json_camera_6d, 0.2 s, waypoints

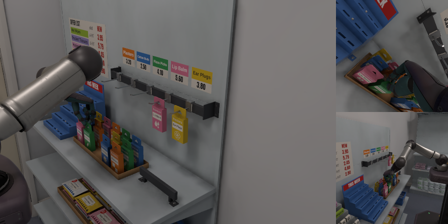R -333 40 1280, 18 96 20, 78 -26 57, 0, tips 15 37 124, 24 52 126, 6 52 126, -10 40 66, -22 39 59. Base. Camera 642, 1 -93 -37
{"arm": {"position": [-0.333, 0.040, 1.280], "rotation": [-0.605, -0.051, 0.794, 0.776, -0.261, 0.574], "gripper": 0.000, "thumb": [0.015, 0.037, 0.124], "index": [0.024, 0.052, 0.126], "middle": [0.006, 0.052, 0.126], "ring": [-0.010, 0.040, 0.066], "little": [-0.022, 0.039, 0.059]}, "base": [0.000, 0.000, 0.000]}

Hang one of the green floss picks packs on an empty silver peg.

{"arm": {"position": [-0.333, 0.021, 1.272], "rotation": [-0.605, -0.051, 0.794, 0.776, -0.261, 0.574], "gripper": 0.000, "thumb": [0.016, 0.046, 0.121], "index": [0.023, 0.049, 0.124], "middle": [0.006, 0.049, 0.124], "ring": [-0.010, 0.040, 0.063], "little": [-0.021, 0.039, 0.057]}, "base": [0.000, 0.001, 0.000]}
